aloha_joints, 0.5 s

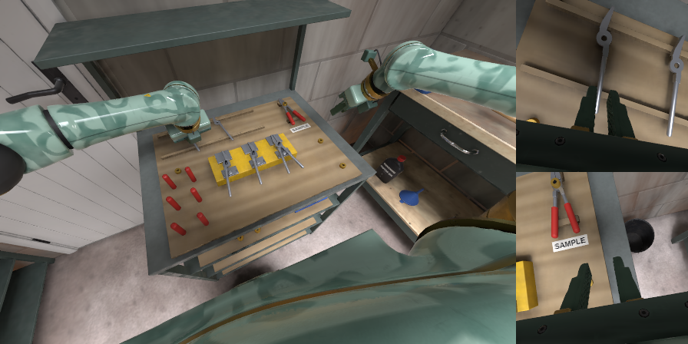R joints 84 86 -79 111 92 -67 45, 511 -449 126, 51 3 -86, 5 -100 0, 30. L joints 97 9 -103 76 88 -86 111, 619 27 65, 45 8 -89, 18 -98 0, 15. Torso joints 279. Base. Camera 157 -26 482, 52 -20 -83, -36 -93 0
[1.699, 0.150, -1.793, 1.333, 1.538, -1.505, 1.934, 0.14, 1.465, 1.500, -1.386, 1.941, 1.608, -1.168, 0.785, 0.27, 0.279, 0.000, 0.000, 0.000]

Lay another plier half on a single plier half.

[1.669, 0.115, -1.779, 1.184, 1.519, -1.468, 1.856, 0.14, 1.465, 1.500, -1.386, 1.940, 1.608, -1.167, 0.784, 0.27, 0.279, 0.000, 0.000, 0.000]
